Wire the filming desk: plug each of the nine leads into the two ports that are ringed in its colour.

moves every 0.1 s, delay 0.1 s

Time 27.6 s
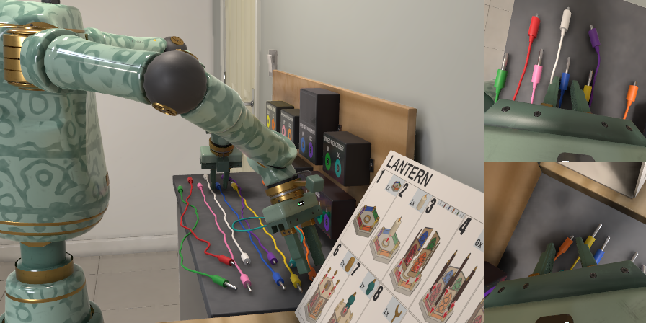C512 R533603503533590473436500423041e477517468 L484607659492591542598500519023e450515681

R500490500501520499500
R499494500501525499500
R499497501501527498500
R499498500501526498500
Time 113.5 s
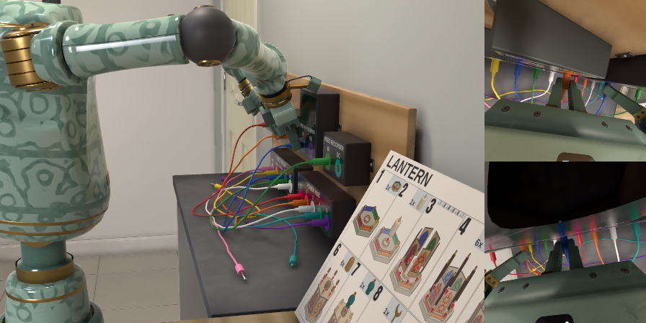C512 R531562581534584542518538409013e487501491 L525562609548584473516462409013e452500677

hold
R499499500500501500500
L499499500
R498497499 L497496501
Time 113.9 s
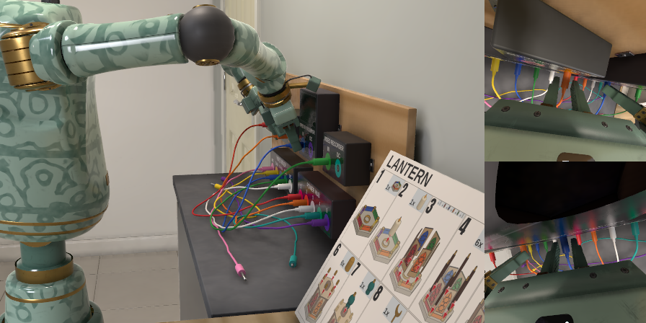C512 R531562581534584541517537409023e487501492 L525562609548584473516462409023e452500677

R495491496 L494490503
R490485490500501500500 L487484509501498500500
R483481483499504500500e492482483 L480480518502494500500
R475482474498509500500 L476483531503487501500
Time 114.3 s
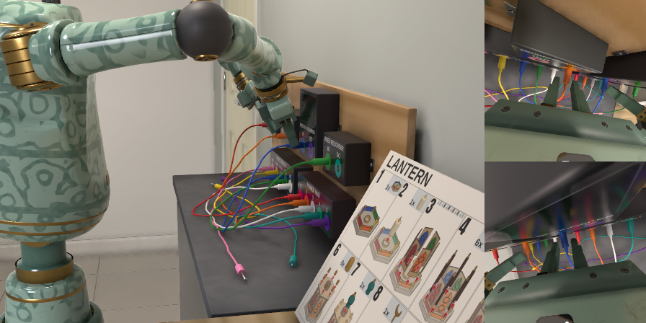C512 R528558578535584541516537409023e486499489 L521557611548584475518463409023e450497679

R467488465498515500500 L474491543504480501500
R464497459497520500500 L474497551504475502500
R466504458496523500500 L475500553504474503500e475490518
R470512458496524501500 L476502553505474503500e477490515
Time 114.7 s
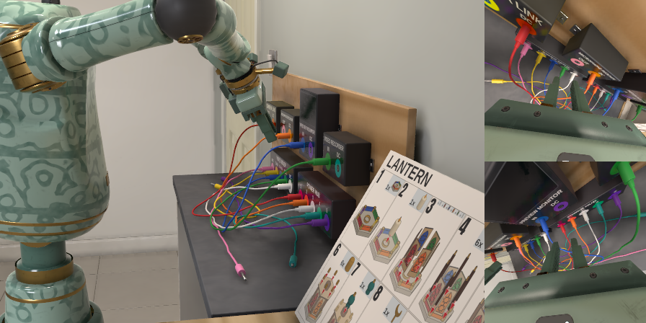C512 R515555563544585528495534406023e480491478 L510554630551586494544468416023e440492688

R476520458496524502500 L475502554505473503500
R482526459496524502500 L475501553504473504500
R486532459495524502500 L476501552504473504500
R490537460495524502500 L477504549504473505500
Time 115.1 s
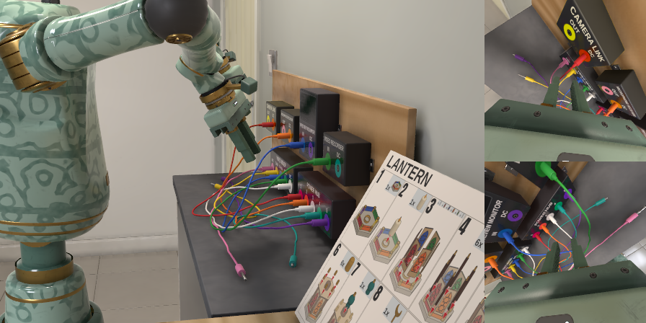C512 R506563546549587508462529412023e477491473 L500554652545588517574474437023e430489694

R494541461496524502500 L479509545504473505500
R497543461497524502500 L482517540503473505500
R499542462497524503500 L484524533503474505500
R502540465497523503500 L487533526502474505500
